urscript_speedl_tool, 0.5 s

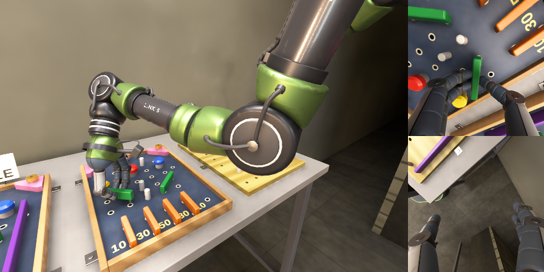R 421 150 836, 0 100 0, -5 0 100, 126, tips 0 -75 146, 12 74 147, -12 74 147. L -215 295 387, 1 100 7, -16 7 -99, 7, tips 0 12 144, 12 -12 146, -12 -12 146. Base. Camera 336, 0 36 93, 100 0 0

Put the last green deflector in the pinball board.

speedl(in_tool([0.000, 0.000, 0.000, 0.00, 0.00, 0.00]), a=5) # right
rq_move(0) # right
set_thumb([0.000, 0.000, 0.000]) # right
set_index([0.000, 0.000, 0.000]) # right
set_middle([0.000, 0.000, 0.000]) # right
speedl(in_tool([-0.002, 0.001, 0.023, -0.04, 0.02, 0.03]), a=5) # left
rq_move(255) # left
set_thumb([0.000, 0.000, 0.000]) # left
set_index([0.000, 0.000, 0.000]) # left
set_middle([0.000, 0.000, 0.000]) # left
set_base([0.000, 0.000, 0.000])
